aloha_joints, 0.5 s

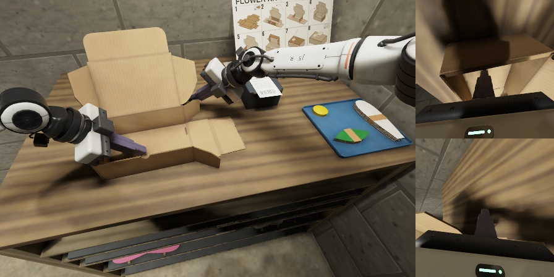R joints 95 17 -120 63 -37 26 34, 668 17 859, 37 64 -68, -17 -67 -72, 0. L joints 94 62 -108 115 90 -44 155, 471 168 839, 28 -46 -84, 95 28 16, 0. Torso joints 302. Base. Head -3 50. Camera 144 -5 1267, 64 -3 -76, -5 -100 0
[1.641, 1.090, -1.892, 2.013, 1.563, -0.760, 2.701, 0.00, 1.657, 0.295, -2.093, 1.091, -0.654, 0.452, 0.599, 0.00, 0.302, 0.000, 0.000, 0.000, -0.053, 0.873]

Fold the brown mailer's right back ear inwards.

[1.618, 1.071, -1.908, 1.992, 1.551, -0.749, 2.699, 0.00, 1.712, 0.516, -2.125, 1.475, -0.670, 0.353, 0.626, 0.00, 0.300, 0.000, 0.000, 0.000, -0.051, 0.872]
